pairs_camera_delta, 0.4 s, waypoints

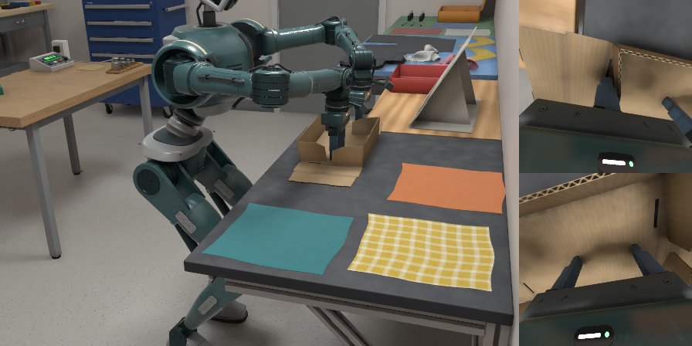R 222 -65 1651, 4 93 37, -33 36 -87, 90. L 310 -143 1808, 2 94 35, -35 33 -88, 0. Base. Camera 1358, -4 -93 -37

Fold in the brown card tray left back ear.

R: position x=+0 y=+5 z=+2 rotation rx=+0.1 ry=-0.1 rz=-0.1 | L: position x=+0 y=+13 z=-30 rotation rx=-4.8 ry=-0.6 rz=+1.7 | base forward=+0 left=+0 turn_left=+0.0
